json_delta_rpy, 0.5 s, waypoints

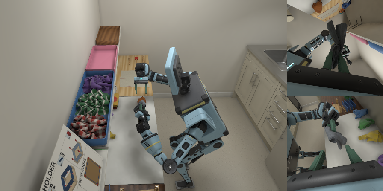R 458 -93 325, 0 72 -69, 100 -1 -1, 66. L 453 27 279, -1 -100 7, 77 4 64, 18. Base. Camera 518 1239 1348, -5 -78 -62, -100 5 2

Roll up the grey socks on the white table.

{"right": {"position": {"x": 3.6, "y": 14.1, "z": 12.2}, "rotation": {"roll": -16.5, "pitch": 0.2, "yaw": 0.4}, "grip": 0.73}, "left": {"position": {"x": -0.1, "y": 0.0, "z": 0.2}, "rotation": {"roll": -0.4, "pitch": -18.1, "yaw": 1.2}, "grip": 0.15}, "base": {"forward": -0.1, "left": 0.1, "turn_left": 0.0}}
